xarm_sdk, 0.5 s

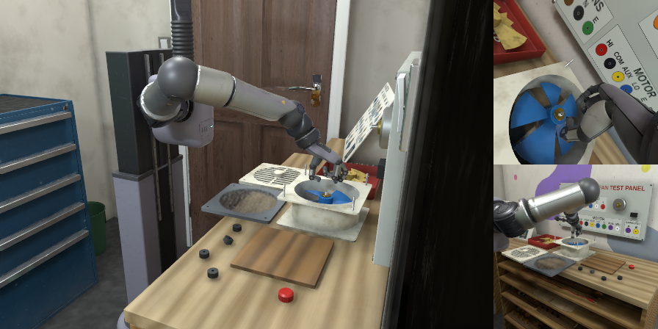R 530 -98 97, 0 0 -100, 99 16 0, 19, tips 13 18 91, 14 61 92, 5 37 59, -9 34 53. Base. Camera 717 -1015 463, -39 86 -33, 91 41 0
arm.set_servo_cartesian([530.5, -97.7, 96.8, 180.0, -0.1, 99.0])
arm.set_gripper_position(197)
arm.move_thumb(13.5, 18.0, 90.7)
arm.move_index(13.6, 61.5, 91.7)
arm.move_middle(5.0, 37.1, 59.3)
arm.move_ring(-8.6, 33.9, 52.6)
base.move(0.0, 0.0, 0.0)

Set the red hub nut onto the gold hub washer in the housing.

arm.set_servo_cartesian([530.1, -96.6, 137.5, 180.0, 0.0, 99.1])
arm.set_gripper_position(203)
arm.move_thumb(13.3, 17.8, 90.6)
arm.move_index(13.8, 60.8, 91.7)
arm.move_middle(5.0, 36.7, 62.0)
arm.move_ring(-8.6, 33.5, 55.0)
base.move(0.0, 0.1, 0.0)
